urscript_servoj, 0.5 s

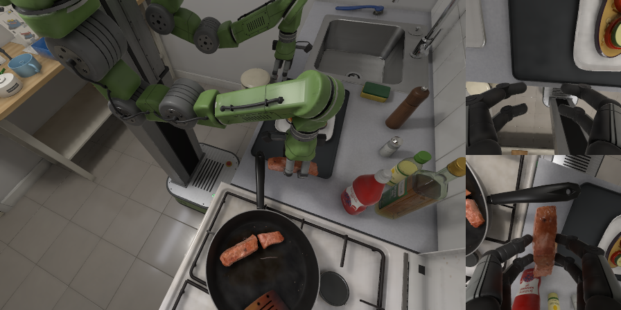R joints -4 6 83 25 116 152 13, 561 -164 146, 0 -1 -100, -30 95 -1, 33, tips 18 -24 146, 18 25 146, -18 24 146, -18 -24 146. L joints 11 -40 93 64 111 159 -167, 413 258 91, 0 0 -100, 5 -100 0, 48, tips 19 32 131, 18 -32 131, -18 -32 131, -18 31 131. Torso joints 744. Base. Camera 561 -468 681, -27 44 -86, 92 39 -9
servoj([-0.0747, 0.1100, 1.4462, 0.4369, 2.0263, 2.6475, 0.2351]) # right
rq_move(188) # right
set_thumb([0.018, -0.024, 0.146]) # right
set_index([0.018, 0.025, 0.146]) # right
set_middle([-0.018, 0.024, 0.146]) # right
set_ring([-0.018, -0.024, 0.146]) # right
servoj([0.1840, -0.6984, 1.6206, 1.1128, 1.9335, 2.7702, -2.9138]) # left
rq_move(159) # left
set_thumb([0.019, 0.032, 0.131]) # left
set_index([0.018, -0.032, 0.131]) # left
set_middle([-0.018, -0.032, 0.131]) # left
set_ring([-0.018, 0.031, 0.131]) # left
set_torso([0.744])
set_base([0.000, 0.000, 0.0000])

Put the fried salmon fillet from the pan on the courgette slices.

servoj([-0.3332, 0.2454, 1.3247, 0.4123, 2.0601, 2.6169, 0.6500]) # right
rq_move(217) # right
set_thumb([0.018, -0.020, 0.145]) # right
set_index([0.018, 0.019, 0.145]) # right
set_middle([-0.018, 0.018, 0.145]) # right
set_ring([-0.018, -0.018, 0.145]) # right
servoj([0.1849, -0.7027, 1.6358, 1.1045, 1.9283, 2.7768, -2.9202]) # left
rq_move(158) # left
set_thumb([0.019, 0.031, 0.131]) # left
set_index([0.018, -0.031, 0.131]) # left
set_middle([-0.018, -0.031, 0.131]) # left
set_torso([0.741])
set_base([0.000, 0.000, -0.0001])
